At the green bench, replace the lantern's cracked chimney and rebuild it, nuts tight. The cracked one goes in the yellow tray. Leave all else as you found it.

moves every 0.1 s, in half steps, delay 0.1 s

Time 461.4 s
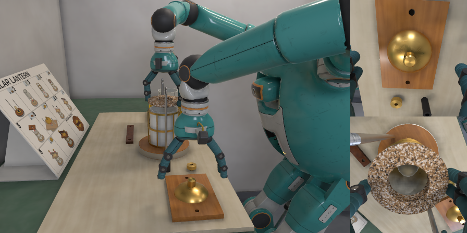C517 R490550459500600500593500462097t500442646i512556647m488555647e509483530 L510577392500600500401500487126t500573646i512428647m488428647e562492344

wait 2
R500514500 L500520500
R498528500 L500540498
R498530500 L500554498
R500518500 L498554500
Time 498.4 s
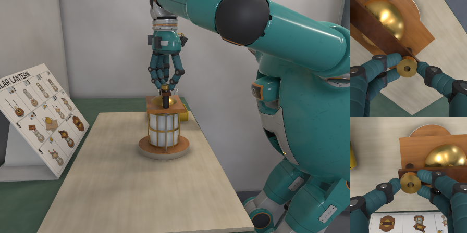C517 R487534476500600499513499401021t500481645i512520647m488519646e521463542 L493535443500600500577500436021t500520645i512482646m488481646e529492378

R500500500500452500500t500497500i500503500m500503500 L500500498500450500500t500503500
R498500500500408500500 L500498500500406500500m500498500
R498500500500388500500i500501500 L500498502500386500500i500499499m500500499
R498500498500384498500t500498500 L500500502500384498500
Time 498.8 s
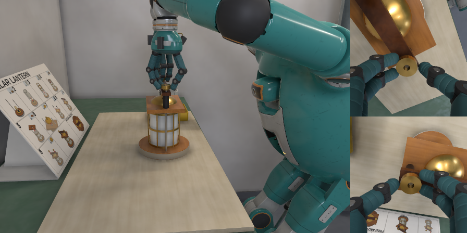C517 R487534476500600500555500416027t500478645i512523647m488522646e519466544 L493535443500600500597500477026t500523645i512479647m488479646e529490378

R498500498500382498500 L500500502500382498500i500498500m500499500e504484502
R498500498500382500500t500498500m500501500 L500500502500382500500t500501500m500498501
R500500498498382500500e491518507 L498500502500382500500
R500502498498382500500 L500500502500382500500t500501500
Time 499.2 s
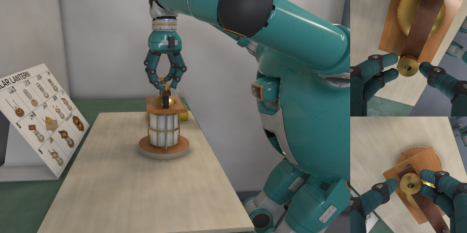C517 R487534476500600500599500489029t500476645i512523647m488522646e516472545 L493535444500600500580500561028t500523645i512478646m488478646e530487379

R500500498500384500500i500501500 L498500500500384500500t500501500i500499500m500499500e508476503
R500502498500382500500 L498500500500382500500
R501500496500382500500 L498500500500384500500
R502502498500382498500 L500502500500384498500
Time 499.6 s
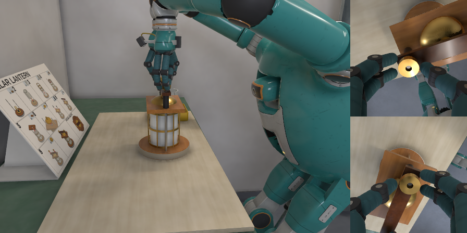C517 R487534476500600500572500569030t500476645i512524647m488523646e514477546 L493535444500600500505500600030t500524645i512477646m488477646e532483379

R502500498500384498500e494516501 L498500500500382500500e508480503
R502500500500384500500 L498500500500382500500
R504498501500384500500 L500498500500384500500
R502498500500382500500 L500498500500384500500e509476505
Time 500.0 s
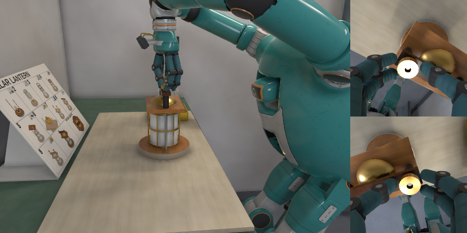C517 R488534476500600500493500600030t500476645i512524647m488523646e512481546 L493535444500600500426500568030t500524645i512477646m488477646e533479380

R500502500500382500500 L500500498500384498500
R502500500498382498500e495516505 L500500498500382498500
R502500502500384498500 L500500498500382500500
R500500502500382500500 L500500498498382500500
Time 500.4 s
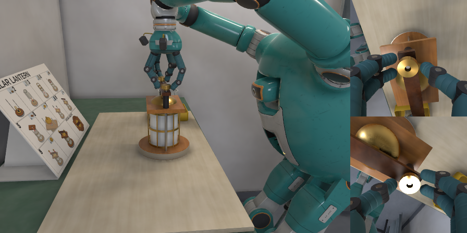C517 R488534476500600500419500558030t500476645i512524647m488523646e510484547 L493535443500600500401500487030t500524645i512477646m488477646e535474381

R500502502500382500500e496516501 L500500500500384500500e511474507
R500502502500382500500 L500500500500384500500
R500500502500382500500 L502500500500382498500
R500500502500382498500 L502502500500382498500
